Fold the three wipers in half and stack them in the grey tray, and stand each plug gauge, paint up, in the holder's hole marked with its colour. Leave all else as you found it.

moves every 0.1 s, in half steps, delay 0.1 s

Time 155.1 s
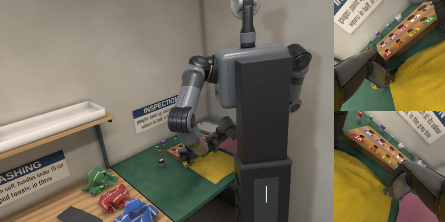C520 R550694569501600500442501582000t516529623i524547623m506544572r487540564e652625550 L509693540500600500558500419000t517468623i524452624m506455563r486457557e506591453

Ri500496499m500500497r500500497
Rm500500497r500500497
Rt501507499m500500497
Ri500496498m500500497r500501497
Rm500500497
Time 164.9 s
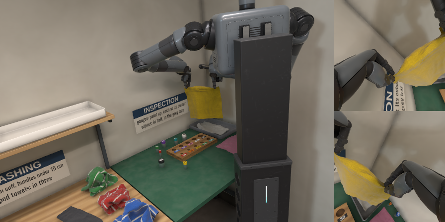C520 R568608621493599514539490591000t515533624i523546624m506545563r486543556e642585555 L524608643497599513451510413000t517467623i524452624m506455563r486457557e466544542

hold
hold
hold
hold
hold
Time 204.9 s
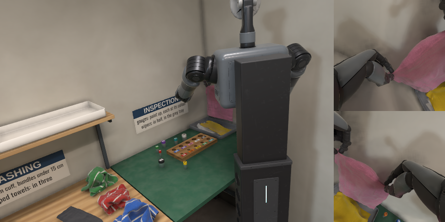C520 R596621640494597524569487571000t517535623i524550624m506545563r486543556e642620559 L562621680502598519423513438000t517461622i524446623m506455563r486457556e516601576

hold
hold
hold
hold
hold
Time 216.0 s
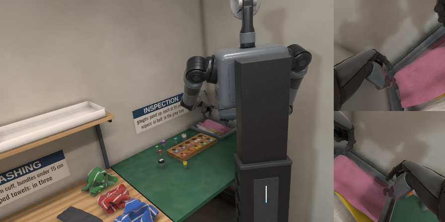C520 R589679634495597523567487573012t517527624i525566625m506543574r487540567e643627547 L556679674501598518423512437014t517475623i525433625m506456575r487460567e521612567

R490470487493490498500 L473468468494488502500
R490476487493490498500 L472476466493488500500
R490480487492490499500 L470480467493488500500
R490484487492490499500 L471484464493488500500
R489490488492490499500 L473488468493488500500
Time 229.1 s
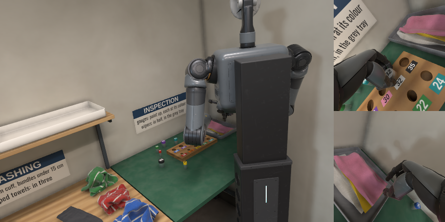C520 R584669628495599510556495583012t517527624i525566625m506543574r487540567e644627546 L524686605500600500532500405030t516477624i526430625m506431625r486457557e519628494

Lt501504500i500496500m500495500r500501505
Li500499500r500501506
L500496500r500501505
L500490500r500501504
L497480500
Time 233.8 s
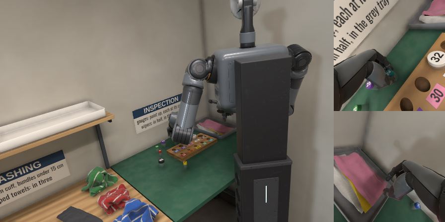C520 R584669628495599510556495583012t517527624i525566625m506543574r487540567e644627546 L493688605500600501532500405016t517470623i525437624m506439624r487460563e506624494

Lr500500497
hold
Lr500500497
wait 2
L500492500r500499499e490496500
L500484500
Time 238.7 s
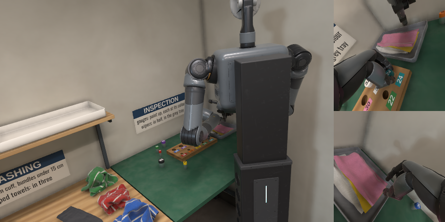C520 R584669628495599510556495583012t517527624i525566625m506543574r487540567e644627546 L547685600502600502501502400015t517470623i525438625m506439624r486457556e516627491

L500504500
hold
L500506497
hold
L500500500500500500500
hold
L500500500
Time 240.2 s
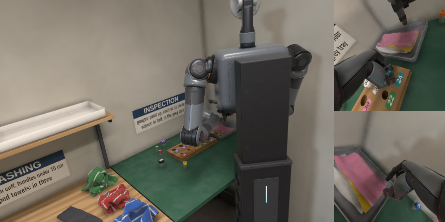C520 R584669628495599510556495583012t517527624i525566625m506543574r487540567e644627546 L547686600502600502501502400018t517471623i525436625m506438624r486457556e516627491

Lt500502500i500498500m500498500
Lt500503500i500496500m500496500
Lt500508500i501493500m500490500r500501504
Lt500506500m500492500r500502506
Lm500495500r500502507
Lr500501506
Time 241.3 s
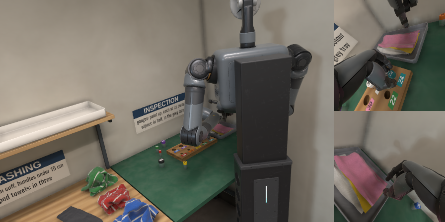C520 R584669628495599510556495583012t517527624i525566625m506543574r487540567e644627546 L546682600502600502501502400034t517479623i526428625m506428625r487460567e516626491

L446474501t500501500i500499500m500499500
L430486500497496500500t500506500i501494500m500494500
L424494499497494500500
L423498501498492501500
L423500501501488502500
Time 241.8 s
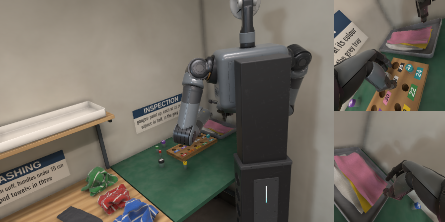C520 R584669628495599510556495583012t517527624i525566625m506543574r487540567e644627546 L530677600502600501504501400044t517483623i526423625m506423625r487460567e508623489

L423500501500486500500
L423500501498486501500
L423500501498484501500
L423500501498484501500
L423500501498484501500
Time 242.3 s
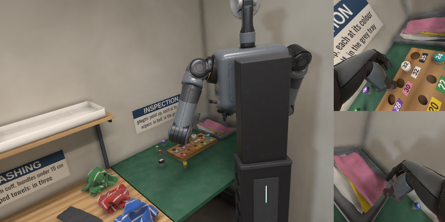C520 R584669628495599510556495583012t517527624i525566625m506543574r487540567e644627546 L509677600502600501517501402046t517484623i526422625m506422625r487460567e503621487

L423500501500486503500
L426500501500486503500
L423500501498488501500e475488506
L424498502498490501500e469486509
L426500501498492501500
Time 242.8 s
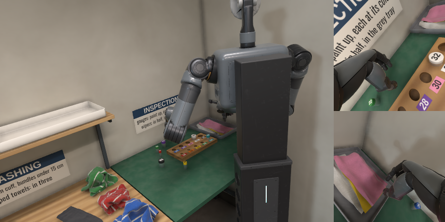C520 R584669628495599510556495583012t517527624i525566625m506543574r487540567e644627546 L488677600501600500529500404046t517484623i526422625m506422625r487460567e498618488

L434504499
L444508499
L460510500
L477510500
L489508498
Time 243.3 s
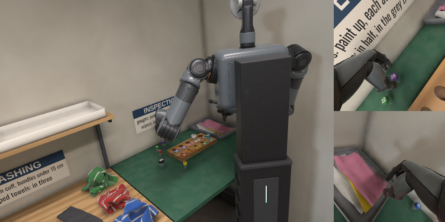C520 R584669628495599510556495583012t517527624i525566625m506543574r487540567e644627546 L474679600500600499532499405046t517484623i526422625m506422625r487460567e491615490

L496504501
L500502500
hold
L500502500
hold
hold
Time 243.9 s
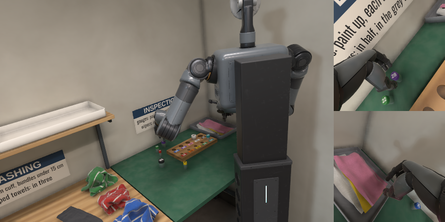C520 R584669628495599510556495583012t517527624i525566625m506543574r487540567e644627546 L473680600500600499532499405046t517484623i526422625m506422625r487460567e491615490

hold
L503502500
L503508500
L503518500
L504524502
L501526502
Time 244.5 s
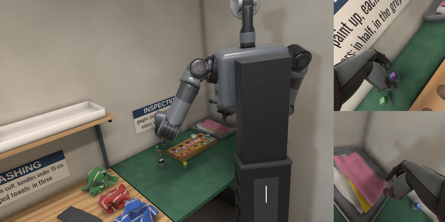C520 R584669628495599510556495583012t517527624i525566625m506543574r487540567e644627546 L473682601500600499532499405046t517484623i526422625m506422625r487460567e492616490

L500524500501500502500
L500518500
L500512500
hold
L500502500
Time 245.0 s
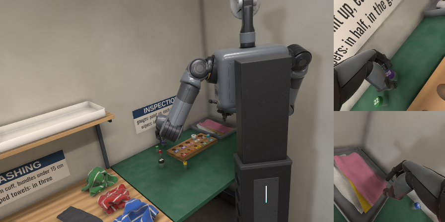C520 R584669628495599510556495583012t517527624i525566625m506543574r487540567e644627546 L473688601500600500532500405046t517484623i526422625m506422625r487460567e494618492

hold
Lt500494500i500505500m500505500
hold
Li500505500m500505500
Lt500496500i500505500m500505500
Lt500497500i500505500m500505500
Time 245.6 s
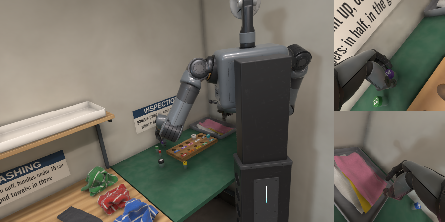C520 R584669628495599510556495583012t517527624i525566625m506543574r487540567e644627546 L473688601500600500532500405035t517479623i526427625m506427625r487460567e494618492

Lt500497500i500505500m500505500
Lt500497500i500505500m500505500
Lt500496500i500505500m500505500
Lt500496500i499505500m500505500
Lt500496500i499506500m500501500
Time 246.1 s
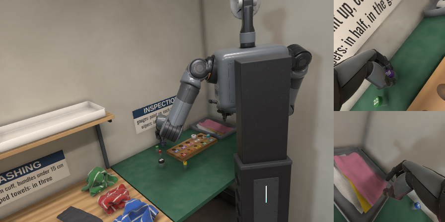C520 R584669628495599510556495583012t517527624i525566625m506543574r487540567e644627546 L473688601500600500532500405023t517474624i525434625m506434625r487460567e494618492

Lt500495499i500503499m500503499
Lt501485496i500506498m500507497r500500497
Lt502481494i499508497m500509496
Lr500500497
Lt502482495i499510497m500510496r500500497
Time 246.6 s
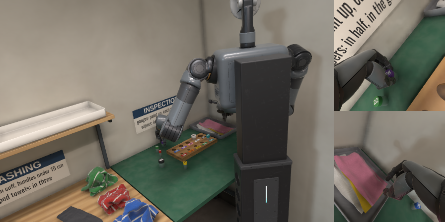C520 R584669628495599510556495583012t517527624i525566625m506543574r487540567e644627546 L473688601500600500532500405020t517472623i525436625m506436624r487460564e494618492

Lr500500497
Lr500500497
hold
Lr500500497
hold
hold
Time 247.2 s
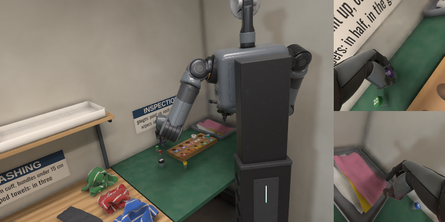C520 R584669628495599510556495583012t517527624i525566625m506543574r487540567e644627546 L473688601500600500532500405020t517473623i525437625m506436624r487460560e494618492

L500492500m500509497r500499498
L502484499
L503472498
L508464494r500498499
L523462488t502480494m500510496
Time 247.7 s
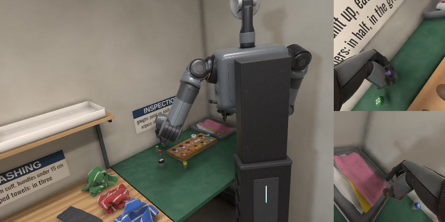C520 R584669628495599510556495583012t517527624i525566625m506543574r487540567e644627546 L473685601500600500532500405020t517473623i525437625m506436625r487459557e493617491

L538466481t502478493i499511496m500511495
L549478475t503476492i499512496m500513495
L555490473t503474491i499513495
L555496473i499513496
L555496473
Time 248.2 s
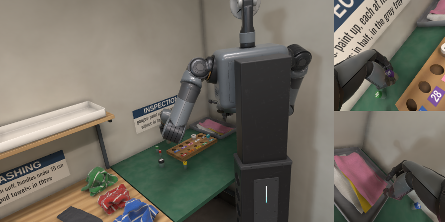C520 R584669628495599510556495583012t517527624i525566625m506543574r487540567e644627546 L483678595499600500532500405019t517472623i525437624m506436625r486457556e497616484

L555496473
L552498473500500497500
L546502478
L538506481
L525508486
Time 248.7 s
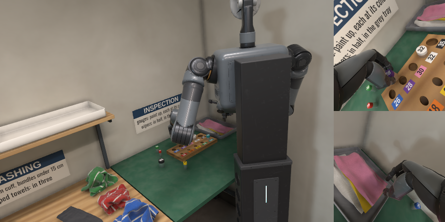C520 R584669628495599510556495583012t517527624i525566625m506543574r487540567e644627546 L497678589500600500532500405019t517472623i525437625m506436625r486457556e506617477

L515506494
L508504497
hold
L500502500
hold
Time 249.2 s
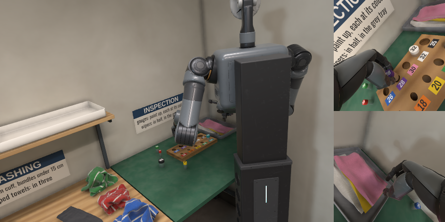C520 R584669628495599510556495583012t517527624i525566625m506543574r487540567e644627546 L501679587500600500532500405019t517472623i525437625m506436625r486457556e509617475

L500500500
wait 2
L502500499500500503500
L502502499500500507500
L501504502500500507500
L501504502
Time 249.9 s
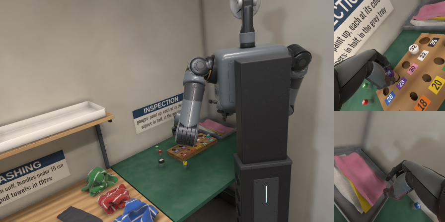C520 R584669628495599510556495583012t517527624i525566625m506543574r487540567e644627546 L501680587498600500532501405019t517472623i525437625m506436625r486457556e510617475

L500504500
hold
L500502500
L500504500
L500504500
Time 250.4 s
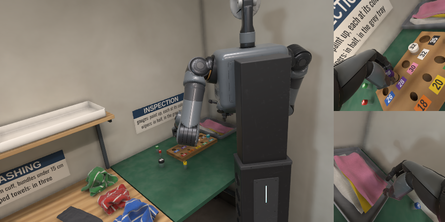C520 R584669628495599510556495583012t517527624i525566625m506543574r487540567e644627546 L501682587497600500532501405019t517472623i525437625m506436625r486457556e511618475

L500504500
L500504500
L500506500
L500508500
L500508500
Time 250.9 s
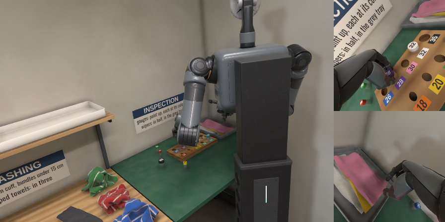C520 R584669628495599510556495583012t517527624i525566625m506543574r487540567e644627546 L501683587497600500532501405019t517472623i525437625m506436625r486457556e512618476

L500506500
L500504500
L500502500
L500502500
L500502500
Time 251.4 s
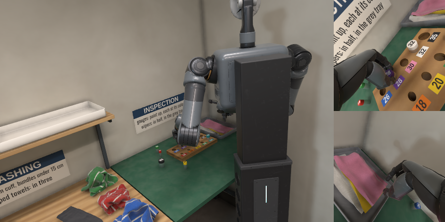C520 R584669628495599510556495583012t517527624i525566625m506543574r487540567e644627546 L501685587497600500532501405019t517472623i525437625m506436625r486457556e512618476

hold
L500500500
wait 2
Lt502487497i500506498m500507497
Lt500501500i500501500m500501500
Li500499500m500499500
Lt500501500i500498500m500498500
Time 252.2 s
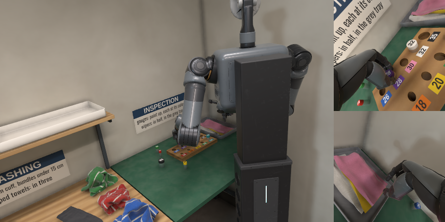C520 R584669628495599510556495583012t517527624i525566625m506543574r487540567e644627546 L501686587497600500532501405021t517473624i525436625m506436625r486457556e512618476

Lt500501500i500498500m500498500
Lt500502500i500497500m500497500
Lt500508500i501491500m500491500r500502504
Lt500507500m500493500r500503506
Lt500504500r500502507
Lm500499499r500501506
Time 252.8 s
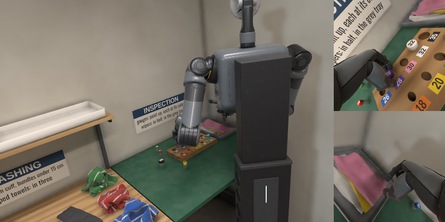C520 R584669628495599510556495583012t517527624i525566625m506543574r487540567e644627546 L501686587497600500532501405037t517481624i526428625m506427625r487459559e512618476

Lt500499500r500500505
hold
L500496500
L502490499
L499478498e490492493
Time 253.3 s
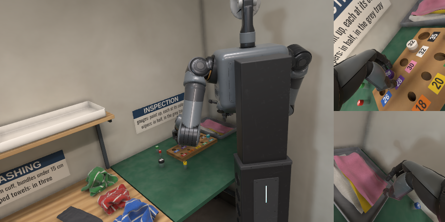C520 R584669628495599510556495583012t517527624i525566625m506543574r487540567e644627546 L501685587497600500532501405038t517481624i526426625m506426624r487460566e512618476

L494464499e482490493
L477462500e475488494
L453472498e466484495
L435484497t500501500i500499500m500499500e459480496
L429494496500500497500e456478498
